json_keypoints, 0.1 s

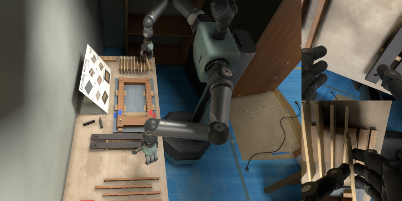R 409 -314 110, -3 0 -100, -99 -15 3, 0, tips 0 -10 143, 23 8 146, 0 8 146, -23 8 146. L 453 504 135, 0 -1 -100, 36 -93 0, 72, tips 0 46 145, 23 -44 147, 0 -44 146, -23 -44 147. Base. Camera 565 969 1289, -11 -58 -81, -99 7 9
{"right": {"points": [412.8, -314.2, 230.3, 419.0, -312.9, 110.1, 399.3, -315.9, 110.7], "thumb": [0.0, -9.8, 143.4], "index": [23.0, 7.6, 146.0], "middle": [0.0, 7.8, 146.0], "ring": [-23.0, 7.9, 146.2]}, "left": {"points": [453.7, 505.1, 254.9, 470.0, 461.5, 135.0, 436.3, 547.4, 134.7], "thumb": [0.0, 46.4, 144.8], "index": [23.0, -43.9, 146.7], "middle": [0.0, -43.5, 146.5], "ring": [-23.0, -44.2, 146.7]}, "base": [0.0, 0.0, 0.000]}

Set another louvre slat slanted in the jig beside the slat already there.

{"right": {"points": [423.4, -263.2, 246.7, 437.1, -256.9, 127.2, 418.3, -263.4, 126.3], "thumb": [0.0, 15.6, 127.8], "index": [23.0, -6.8, 139.1], "middle": [0.0, -6.2, 139.9], "ring": [-23.0, -5.7, 139.8]}, "left": {"points": [454.4, 505.2, 255.6, 470.8, 461.5, 135.8, 437.2, 547.4, 135.4], "thumb": [0.0, 46.9, 144.8], "index": [23.0, -44.6, 146.6], "middle": [0.0, -43.9, 146.5], "ring": [-23.0, -45.3, 146.6]}}
